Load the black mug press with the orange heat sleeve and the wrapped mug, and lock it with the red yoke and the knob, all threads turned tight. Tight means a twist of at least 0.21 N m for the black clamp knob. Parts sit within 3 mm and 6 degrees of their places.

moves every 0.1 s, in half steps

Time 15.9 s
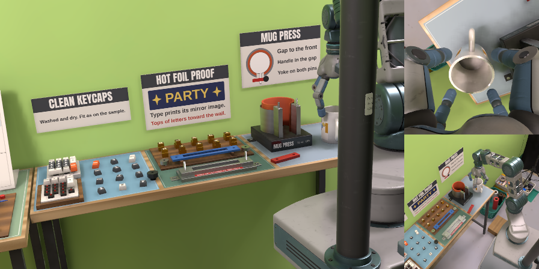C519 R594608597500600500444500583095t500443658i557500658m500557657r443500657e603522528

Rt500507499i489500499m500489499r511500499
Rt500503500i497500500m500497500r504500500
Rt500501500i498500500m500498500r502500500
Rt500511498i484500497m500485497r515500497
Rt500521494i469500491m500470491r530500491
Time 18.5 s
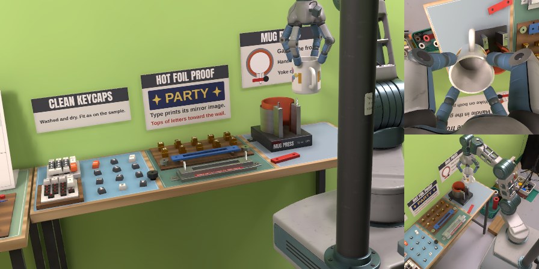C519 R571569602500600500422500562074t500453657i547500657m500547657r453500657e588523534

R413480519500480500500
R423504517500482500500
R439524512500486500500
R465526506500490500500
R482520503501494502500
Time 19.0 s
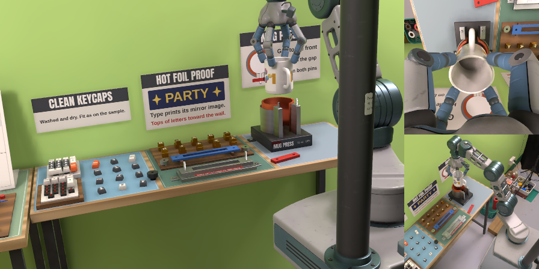C519 R553571605501600500414501550074t500453657i547500657m500547657r453500657e578526541

R494510502
R500502500
hold
hold
R502506499
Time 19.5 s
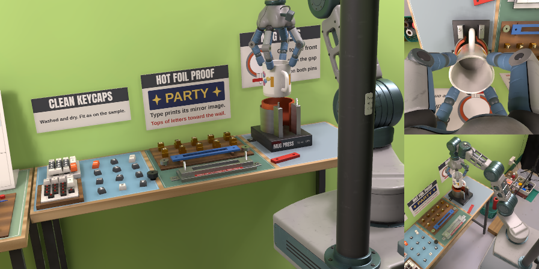C519 R552572605500600500413500549074t500453657i547500657m500547657r453500657e578526540

R502518499
R502526499
R502530499
R500534497
R500538497
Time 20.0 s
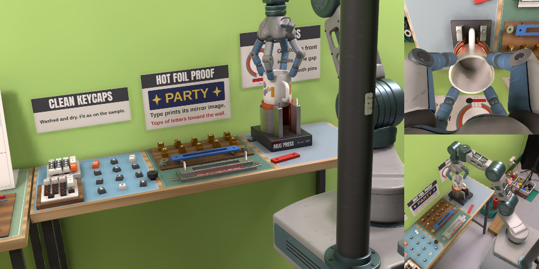C519 R552581605500600500413500549074t500453657i547500657m500547657r453500657e579525539

R502544499
R502550499
R499552498
R499550498
R500538500500498500500
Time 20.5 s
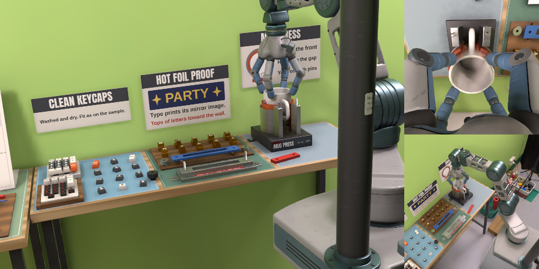C519 R552594605500600500413500549074t500453657i547500657m500547657r453500657e581525539

R502526499
R500518500
R500512500
R500506500
hold
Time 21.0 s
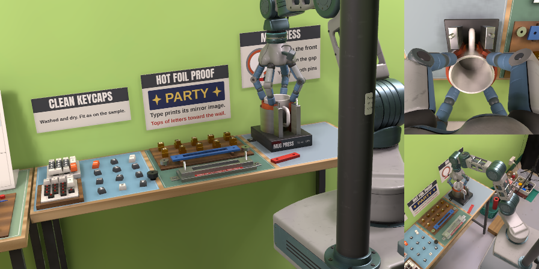C519 R553598605500600500413500549074t500453657i547500657m500547657r453500657e581526539

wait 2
Rt500507499i487500497m500488498r512500498
Rt500505499i490500498m500491498r509500498
Rt500504500i493500499m500493499r507500499
Rt500503500i494500499m500495499r505500499
Rt500502500i495500499m500496499r504500499
Ri496500499m500497499r503500499
hold
R500500500t500501500i498500500m500498500r502500500
Rt500501500i499500500m500499500r501500500
Rt500498500i502500500m500502500r498500500
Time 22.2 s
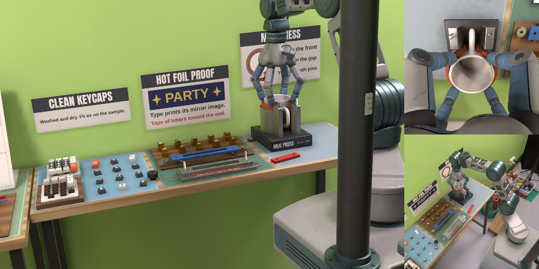C519 R552598605500600500413500549077t500452658i548500658m500549657r452500657e581526539

Rt500495500i504500500m500504500r496500500
Rt500492500i508500500m500507500r493500500
Rr494500500
Ri504500500
Rt500499500
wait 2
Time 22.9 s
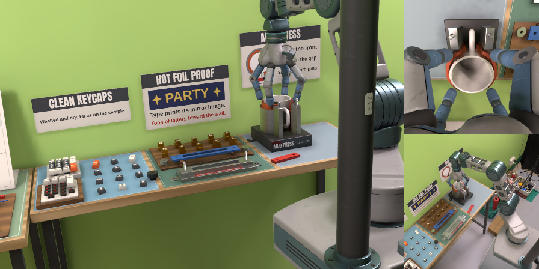C519 R552598605500600500413500549092t500444658i555500658m500555657r445500657e581526539

R500490500
R499476498
R499464496500494500500
R499458491500486500500t500506500i494500500m500494500r506500500
R499462478500476500500t500512500i488500500m500488500r512500500
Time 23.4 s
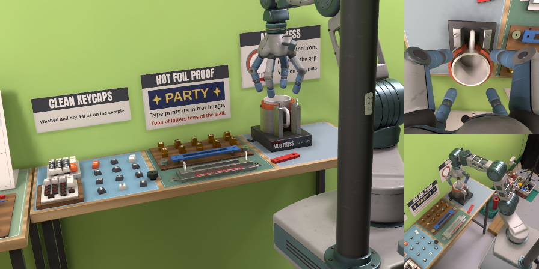C519 R552591604500600500410500543086t500448658i553500658m500553657r447500657e581525538

R498470467500468500500t500512500i488500500m500488500r512500500
R497480458500464500500t500512500i488500500m500488500r512500500
R494488455499462498500t500512500i487500500m500488500r512500500
R496494454499462498500t500501500i496500500m500496500r504500500
R496496454500462500500t500508498i488500497m500488497r512500497
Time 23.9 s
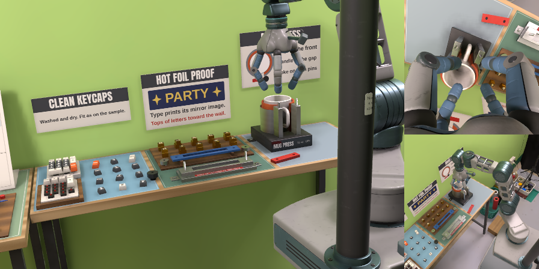C519 R551587592500600501401500510056t500462658i537500658m500537657r463500657e584521529

R496500454498462501500t500504500i496500500m500496500r504500500
R496504454498462501500t500508498i488500497m500490497r510500497
R494508455500462500500t500516494i476500490m500477491r523500491
R494510455500462500500t500503499i496500499m500497499r503500499
R495514456499462498500t500494503i509500504m500508504r492500504
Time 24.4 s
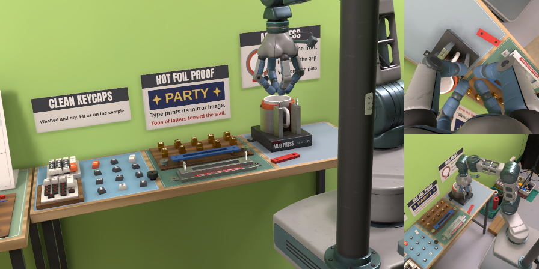C519 R550589580500600501403500475028t500475654i520500653m500522653r478500653e589519520

R497520458497462500500i515500506
R496524461498462501500t500495502
R496526461500462500500m500503501r497500501
R497530465500464500500
R496534468500464500500
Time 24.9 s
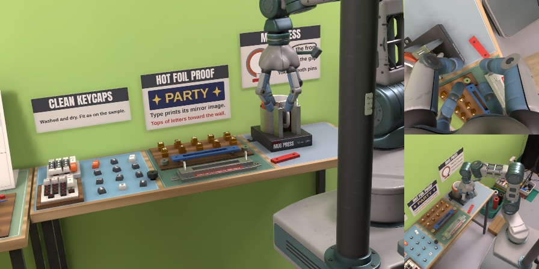C519 R549596570500600500417500444046t500467658i532500658m500532658r468500658e593518515

R497536472500462500500
R497538475500462500500
R497540480498462501500
R500544483498462501500
R501544487500462500500
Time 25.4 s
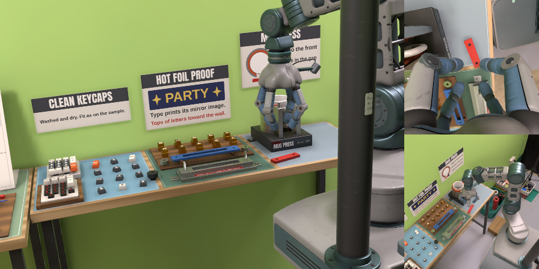C519 R549607564500600500442500419046t500467658i532500658m500533658r467500658e594518514

R499544488500462500500
R499546491500464500500
R499544496500466500500
R500534497501472502500
R500524500501480502500
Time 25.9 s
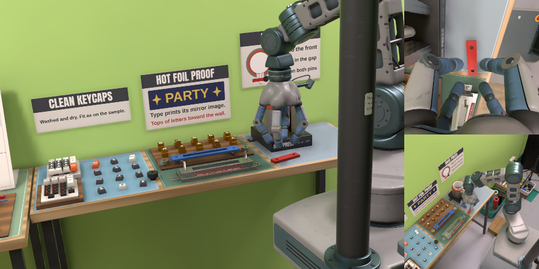C519 R549617563500600500469500405046t500467658i532500658m500533658r467500658e592519516

R500512500500490500500
hold
hold
hold
R504506499
R508516501
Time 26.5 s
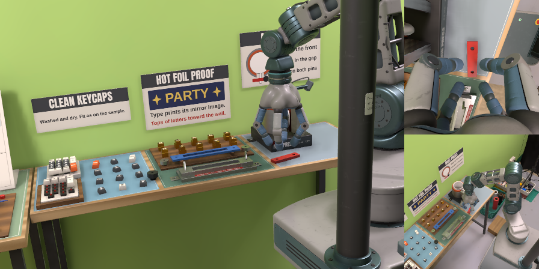C519 R549619563500600500471500404046t500467658i532500658m500533658r467500658e592519517

R508528501
R507536502
R503534500
R501526502
R500520500
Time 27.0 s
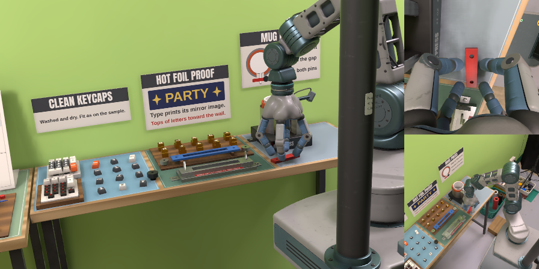C519 R550627563500600500471500404046t500467658i532500658m500533658r467500658e590520520

R500516500e502506506
R500508500
hold
hold
R499500498500498500500
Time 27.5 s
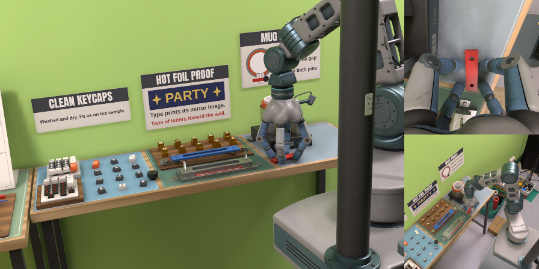C519 R550629563500600500471500404046t500467658i532500658m500533658r468500657e590521521

R500498500t500505500i495500500m500495500r505500500
hold
Rt500505500i494500500m500495500r505500500
Rt500505500i494500500m500495500r505500500
Rt500505500i494500500m500495500r505500500
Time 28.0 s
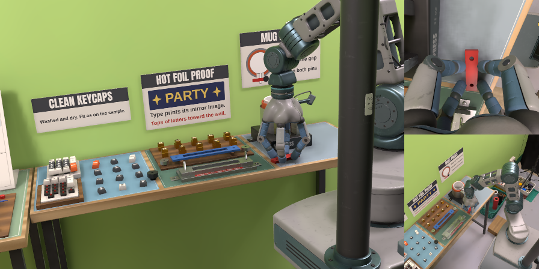C519 R550628563500600500472500404034t500473658i527500658m500527658r473500658e590521521

Rt500501500i499500500m500494500r502500500
Rt500506497i491500496m500491496r508500496
Rm500492496
Rt500505498
Rt500503499i494500498m500495498r506500498
Rt500503499i494500498m500495498r506500498
Rt500504499i492500497m500494498r507500498
Rt500505498i491500496m500492496r509500496
Ri490500496m500491496r510500496
R500498500t500506497i489500495m500490495r511500495
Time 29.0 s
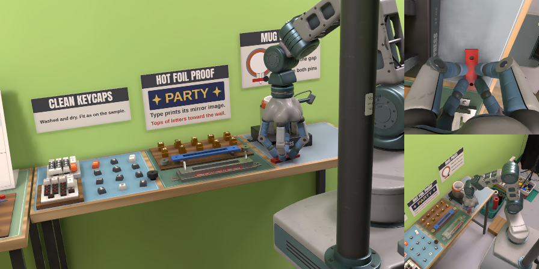C519 R550628563500600500472500404023t500479656i521500656m500521656r479500656e590521521

R500490500t500507497i488500494m500489495r512500495
R500478500i486500494m500488494r513500494
R500470500t500508496i485500493m500486493r514500493
R500460500500504500500t500509496i484500492m500485493r516500493
R500446503500506500500t500510495i483500491m500484492r517500492
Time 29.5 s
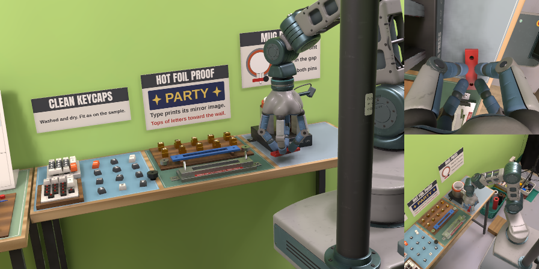C519 R550622563500600500471500404022t500479656i521500656m500520656r479500656e592520518

R500426507500508500500t500511495i482500490m500483491r518500491
R501410512500510500500i481500489m500482490r519500490
R501400519500512500500t500512494i480500489m500481489r520500489
R503396528499514498500t500513493i479500488m500480488r521500488
R502396536499514498500t500514493i477500487m500479488r522500487
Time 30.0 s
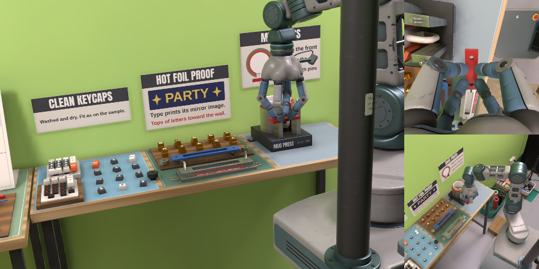C519 R551601566499600501463500407022t500479656i521500656m500520656r479500656e596518513

R502400543499512498500m500478487r523500487
R503412548500512500500t500515492i475500485m500476486r524500486
R504428549500510500500t500516491r525500485
R503448545500508500500t500517491i473500484m500474485r526500484
R502472536499506498500i472500483m500473484r527500484
